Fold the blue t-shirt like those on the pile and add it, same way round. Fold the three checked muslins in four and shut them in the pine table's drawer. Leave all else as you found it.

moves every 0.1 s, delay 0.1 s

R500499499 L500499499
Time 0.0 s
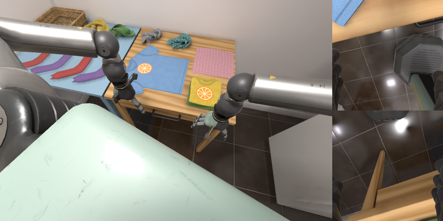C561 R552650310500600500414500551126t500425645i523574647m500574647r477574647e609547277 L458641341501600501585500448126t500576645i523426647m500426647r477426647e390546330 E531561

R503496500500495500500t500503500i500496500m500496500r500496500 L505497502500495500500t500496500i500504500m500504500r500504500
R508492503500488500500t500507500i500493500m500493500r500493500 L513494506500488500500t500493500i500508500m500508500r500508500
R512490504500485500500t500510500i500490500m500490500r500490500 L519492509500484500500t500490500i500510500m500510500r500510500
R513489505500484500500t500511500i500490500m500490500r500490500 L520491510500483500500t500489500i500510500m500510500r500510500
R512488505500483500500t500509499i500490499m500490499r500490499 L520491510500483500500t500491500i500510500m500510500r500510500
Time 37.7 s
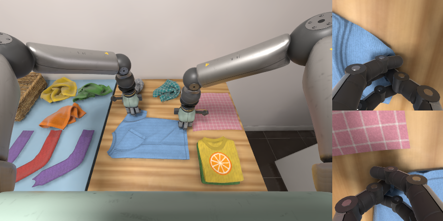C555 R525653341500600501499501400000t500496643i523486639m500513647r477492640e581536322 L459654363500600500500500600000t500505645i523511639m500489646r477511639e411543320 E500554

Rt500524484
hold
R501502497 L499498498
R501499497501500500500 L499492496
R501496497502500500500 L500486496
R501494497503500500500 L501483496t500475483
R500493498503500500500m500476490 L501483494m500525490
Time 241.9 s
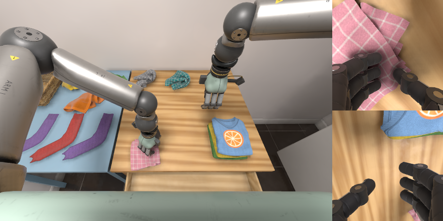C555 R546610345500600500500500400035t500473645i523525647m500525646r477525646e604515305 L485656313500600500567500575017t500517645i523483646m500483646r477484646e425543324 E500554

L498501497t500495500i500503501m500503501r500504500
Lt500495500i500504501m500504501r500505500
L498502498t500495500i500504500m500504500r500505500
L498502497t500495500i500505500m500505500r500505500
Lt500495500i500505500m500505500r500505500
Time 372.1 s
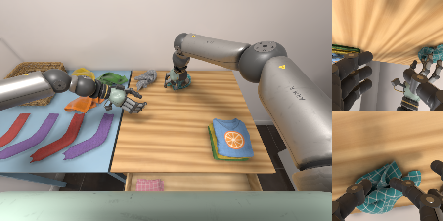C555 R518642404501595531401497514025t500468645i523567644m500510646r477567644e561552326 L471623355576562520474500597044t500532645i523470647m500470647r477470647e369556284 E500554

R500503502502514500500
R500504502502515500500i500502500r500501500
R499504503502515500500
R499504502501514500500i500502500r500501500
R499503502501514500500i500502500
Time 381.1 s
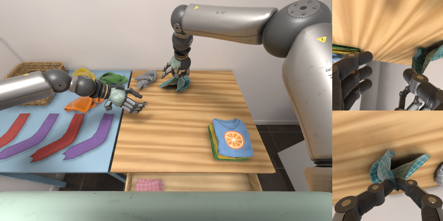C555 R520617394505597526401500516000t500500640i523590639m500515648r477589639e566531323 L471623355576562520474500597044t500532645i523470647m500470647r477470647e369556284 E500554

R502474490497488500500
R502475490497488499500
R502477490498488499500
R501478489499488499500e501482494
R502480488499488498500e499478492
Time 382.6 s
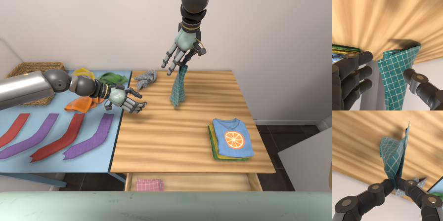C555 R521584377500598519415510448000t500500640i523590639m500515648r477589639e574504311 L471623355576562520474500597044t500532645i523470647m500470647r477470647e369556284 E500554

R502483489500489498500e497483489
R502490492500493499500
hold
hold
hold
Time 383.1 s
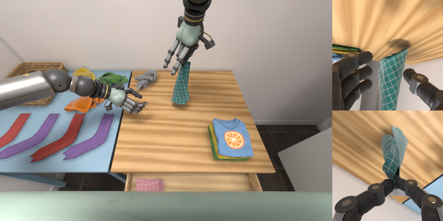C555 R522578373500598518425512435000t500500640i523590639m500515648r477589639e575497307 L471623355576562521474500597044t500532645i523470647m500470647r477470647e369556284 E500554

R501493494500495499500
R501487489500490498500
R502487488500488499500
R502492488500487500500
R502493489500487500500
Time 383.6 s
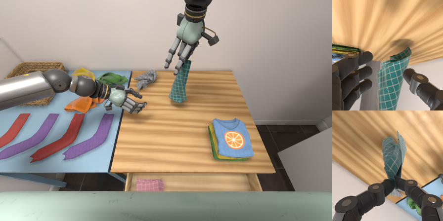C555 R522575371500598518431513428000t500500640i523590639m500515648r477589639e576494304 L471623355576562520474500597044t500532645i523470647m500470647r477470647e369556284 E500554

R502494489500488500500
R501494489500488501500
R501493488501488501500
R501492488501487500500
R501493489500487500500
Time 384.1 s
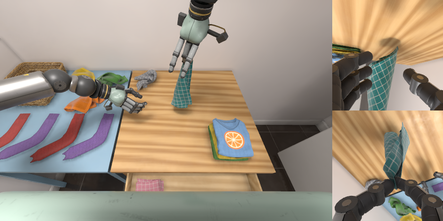C555 R522571364494598518453513413000t500500640i523590639m500515648r477589639e582492300 L471623355576562520474500597044t500532645i523470647m500470647r477470647e369556284 E500554

R501493489500488500500
R501493489500488500500
R502493489500488501500e506495492
R502493488500488501500
R502493488500487500500
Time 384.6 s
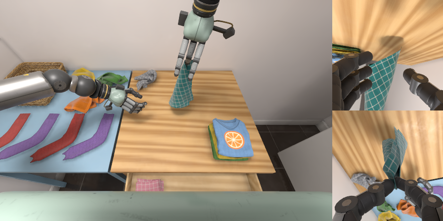C555 R522568359490598516475513404000t500500640i523590639m500515648r477589639e586489296 L471623355576562520474500597044t500532645i523470647m500470647r477470647e369556284 E500554

R501494489501487500500
R501493489501488500500
R501493489500489500500
R501496493500493500500
hold
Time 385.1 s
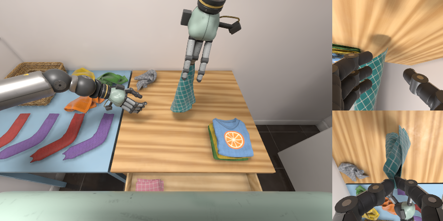C555 R522565354487598515496514401000t500500640i523590639m500515648r477589639e589487292 L471623355576562520474500597044t500532645i523470647m500470647r477470647e369556284 E500554

hold
hold
hold
hold
hold
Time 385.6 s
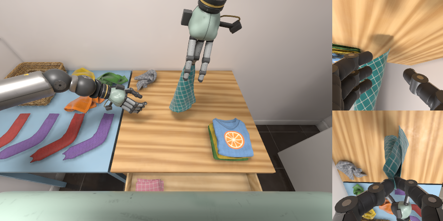C555 R522564353486598514500514401000t500500640i523590639m500515648r477589639e590487292 L471623355576562520474500597044t500532645i523470647m500470647r477470647e369556284 E500554

hold
hold
hold
hold
hold
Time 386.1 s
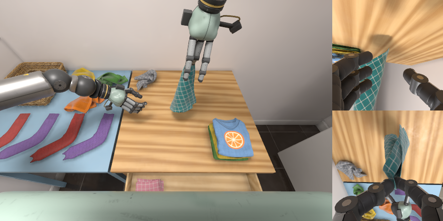C555 R522564353486598514500514401000t500500640i523590639m500515648r477589639e590487292 L471623355576562520474500597044t500532645i523470647m500470647r477470647e369556284 E500554

hold
hold
hold
hold
hold
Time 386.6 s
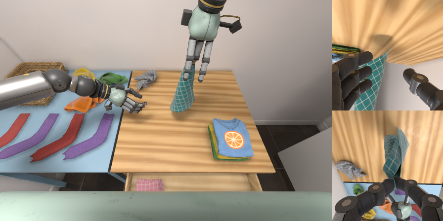C555 R522564353486598514500514401000t500500640i523590639m500515648r477589639e590487292 L471623355576562520474500597044t500532645i523470647m500470647r477470647e369556284 E500554

hold
hold
hold
hold
hold
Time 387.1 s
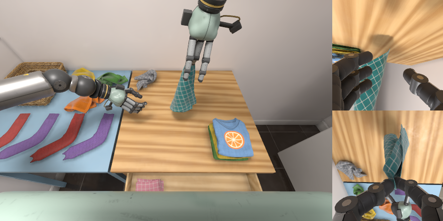C555 R522564353486598514500514401000t500500640i523590639m500515648r477589639e590487292 L471623355576562520474500597044t500532645i523470647m500470647r477470647e369556284 E500554

hold
hold
hold
hold
hold
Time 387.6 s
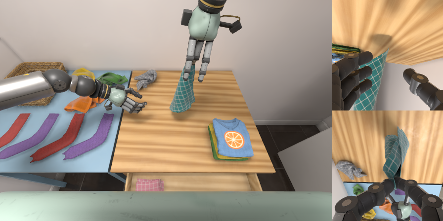C555 R522564353486598514500514401000t500500640i523590639m500515648r477589639e590487292 L471623355576562520474500597044t500532645i523470647m500470647r477470647e369556284 E500554

hold
hold
hold
hold
hold
hold
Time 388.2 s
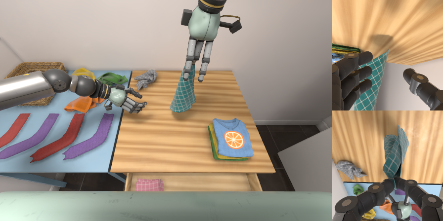C555 R522564353486598514500514401000t500500640i523590639m500515648r477589639e590487292 L471623355576562520474500597044t500532645i523470647m500470647r477470647e369556284 E500554

hold
hold
R501499498499493499500 L502499500500501499500
R500499498498486497500 L503500501501501498500
R500499498497484495500 L504500501501501498500
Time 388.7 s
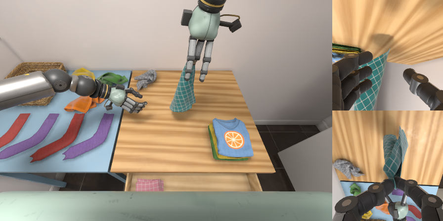C555 R522564353487598512507513401000t500500640i523590639m500515648r477589639e589487292 L472623356577561520475500597044t500532645i523470647m500470647r477470647e369556285 E500554

R500499498497484495500 L503500501500502498500
R500499497498484495500 L503499501501502498500
R501499497498484495500 L504499500501501498500
R501499497498484496500 L504499500501501498500
R501499498498484496500 L504500501501502498500
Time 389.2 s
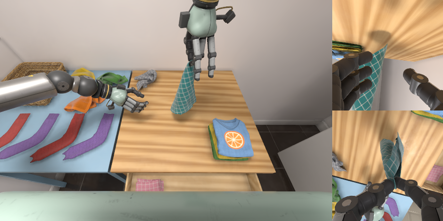C555 R522564352494600504538506408000t500500640i523590639m500515648r477589639e580484292 L473623356580557519477500597044t500532645i523470647m500470647r477470647e370557285 E500554

R500499498498484496500 L504500502500502497500
R500499498498484496500 L504500501500501497500
R501499498499484497500 L504500501501501498500
R501499498500484499500 L504499500501501498500
R502499498500484500500 L505498500501501498500
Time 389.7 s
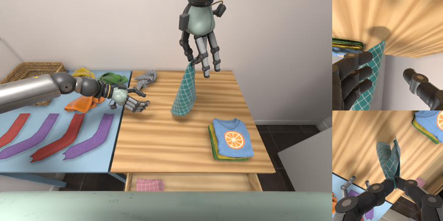C555 R522564351500600500565500424000t500500640i523590639m500515648r477589639e572481291 L475623358583553517480500598044t500532645i523470647m500470647r477470647e371559287 E500554

R502500499500484500500e499501502 L505499501500502498500
R501500499500483501500 L504500501500502498500
R501500499500483501500 L503500501501501498500
R501499499500483500500 L504500501501501497500
R501499498501483500500e497502502 L504499500500501497500
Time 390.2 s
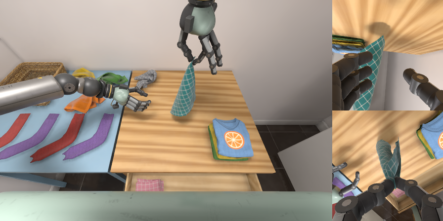C555 R522564351499600500586500448000t500500640i523590639m500515648r477589639e572481291 L477624359586550515483500599044t500532645i523470647m500470647r477470647e372560288 E500554

R501499498501483500500e501504504 L504499500500502498500
R502500498500484500500 L504500501501502498500
R502499499500484500500 L504500502501501498500
R501499499500483500500e498501503 L504500501500501498500
R500499498500483500500 L504499501500501497500
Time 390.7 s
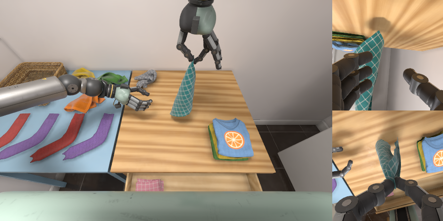C555 R522564351500600500597500475000t500500640i523590639m500515648r477589639e572480290 L478624359588546513485500599044t500532645i523470647m500470647r477470647e373562289 E500554

R501500499500484500500e499503503 L504500501501501497500
R502500499500483500500 L504500500501502498500
R502499499500483500500 L504499501500502498500
R501499498500484500500e499501502 L504499501500501498500
R501499498500484500500 L504500500500501498500
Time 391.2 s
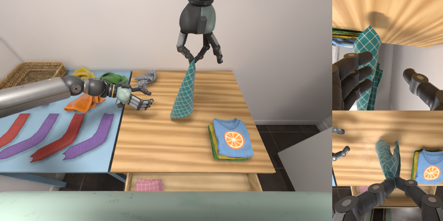C555 R522564351500600500599500511000t500500640i523590639m500515648r477589639e571480290 L480624361591541510489500599044t500532645i523470647m500470647r477470647e375564291 E500554

R501499499500483501500e500502503 L504500501501501498500
R501499499500483501500 L504499501501501497500
R501500499500484500500 L505499501500502497500
R501500498501484500500e498501501 L505499501500502498500
R501499498501483500500e501503504 L504499501500501498500
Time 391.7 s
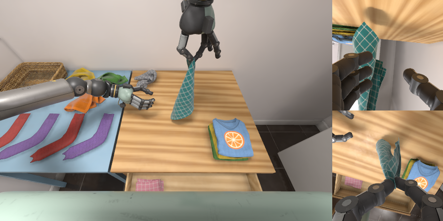C555 R522564351500600500591500541000t500500640i523590639m500515648r477589639e571480291 L482624362593537508492500600044t500532645i523470647m500470647r477470647e376566293 E500554

R502499499500483500500 L504499501500501498500
R502499499500483500500 L504500501501502498500
R501499498500483500500 L504500501501502497500
R501499498500484500500 L504499500500501497500
R501499499500485500500 L504499500500501498500
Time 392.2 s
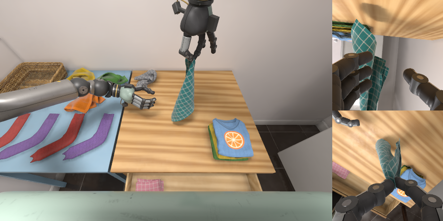C555 R522564351500600500573500569000t500500640i523590639m500515648r477589639e571480290 L484624363595532505494500600044t500532645i523470647m500470647r477470647e378568295 E500554

R501499499500490500500
hold
L501499499
hold
hold
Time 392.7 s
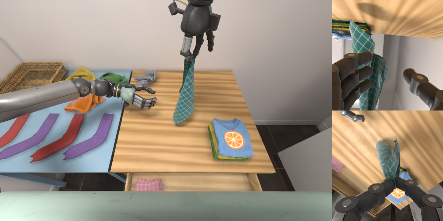C555 R522564351500600500564500577000t500500640i523590639m500515648r477589639e570479289 L485624363595531505495500600044t500532645i523470647m500470647r477470647e379568295 E500554

hold
hold
hold
hold
hold
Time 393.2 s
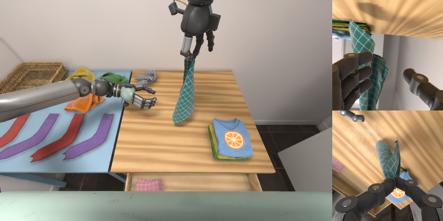C555 R522564351500600500564500577000t500500640i523590639m500515648r477589639e570479289 L485624363595531505495500600044t500532645i523470647m500470647r477470647e379568295 E500554

hold
hold
hold
hold
hold
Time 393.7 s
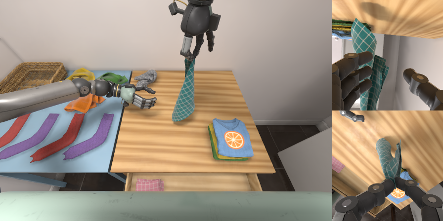C555 R522564351500600500564500577000t500500640i523590639m500515648r477589639e570479289 L485624363595531505495500600044t500532645i523470647m500470647r477470647e379568295 E500554

hold
hold
hold
hold
hold
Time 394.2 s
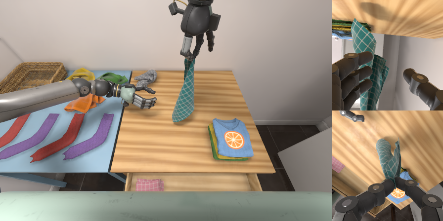C555 R522564351500600500564500577000t500500640i523590639m500515648r477589639e570479289 L485624363595531505495500600044t500532645i523470647m500470647r477470647e379568295 E500554

hold
hold
hold
hold
hold
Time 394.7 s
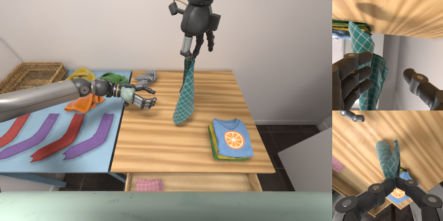C555 R522564351500600500564500577000t500500640i523590639m500515648r477589639e570479289 L485624363595531505495500600044t500532645i523470647m500470647r477470647e379568295 E500554

hold
hold
hold
hold
hold
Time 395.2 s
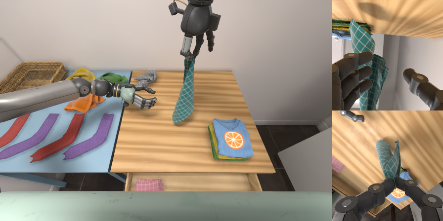C555 R522564351500600500564500577000t500500640i523590639m500515648r477589639e570479289 L485624363595531505495500600044t500532645i523470647m500470647r477470647e379568295 E500554

hold
hold
hold
hold
hold
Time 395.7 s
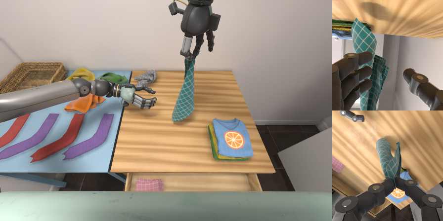C555 R522564351500600500564500577000t500500640i523590639m500515648r477589639e570479289 L485624363595531505495500600044t500532645i523470647m500470647r477470647e379568295 E500554

hold
L510495505500505498500t500499500i500502500m500502500r500501500
L520490511500510497500t500495500i500505500m500505500r500504500
R502500499 L524488514499512497500t500492500i500506500m500509500r500508500
L523488514499513497500t500490500i500506500m500506500r500506500
L523488513500513497500t500495500i500506500m500506500r500505500
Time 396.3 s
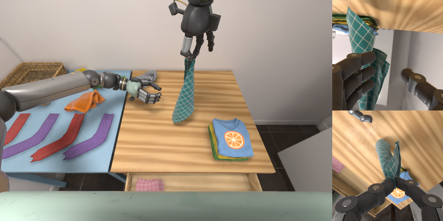C555 R522564351500600500564500577000t500500640i523590639m500515648r477589639e570479289 L492620367596527490510501599034t500527645i523475647m500476647r477475647e388568304 E500554

L523487513500512497500t500495500i500505500m500504500r500505500
L522489512500512497500t500497499i500502499m500503499r500502500
L523489511500512497500t500499500i500502500m500502500
L525492504499512497500t500499500i500501500m500501500
L526496496499512497500t500496499i500502500m500502500r500502500
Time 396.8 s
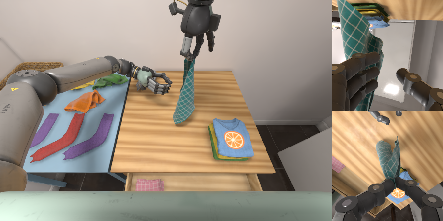C555 R522564351500600500564500577000t500500640i523590639m500515648r477589639e570479289 L505614374592521467534500594023t500522645i523480646m500481647r477479647e411566318 E500554

L527498492499512498500t500499500i500501500m500501500r500501500
L525499491499511498500m500499500r500501500
L516499493500507499500m500499500r500501500
hold
hold
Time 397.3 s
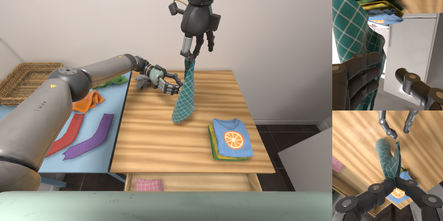C555 R521564351500600500564500577000t500500640i523590639m500515648r477589639e570479289 L516614371585518450550500586022t500520645i523481647m500481647r477481646e432568323 E500554

hold
hold
hold
hold
hold
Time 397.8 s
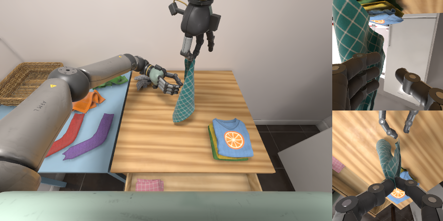C555 R522564351500600500564500577000t500500640i523590639m500515648r477589639e570479289 L516614371585518451550500587022t500520645i523481647m500481647r477481646e433568323 E500554

hold
hold
hold
hold
hold
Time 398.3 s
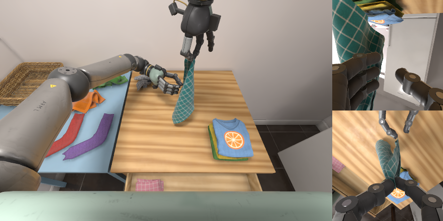C555 R522564351500600500564500577000t500500640i523590639m500515648r477589639e570479289 L516614371585518451550500587022t500520645i523481647m500481647r477481646e433568323 E500554

hold
hold
hold
hold
hold
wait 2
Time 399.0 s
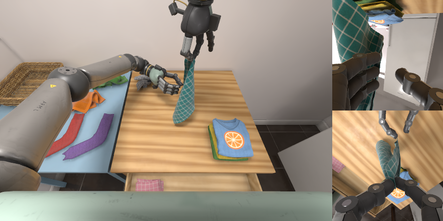C555 R522564351500600500564500577000t500500640i523590639m500515648r477589639e570479289 L516614371585518451550500587022t500520645i523481647m500481647r477481646e433568323 E500554

hold
hold
hold
hold
hold
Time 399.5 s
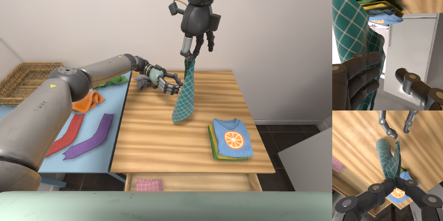C555 R522564351500600500564500577000t500500640i523590639m500515648r477589639e570479289 L516614371585518451550500587022t500520645i523481647m500481647r477481646e433568323 E500554

hold
hold
L504500496
L508500493
L509500492
L508500494
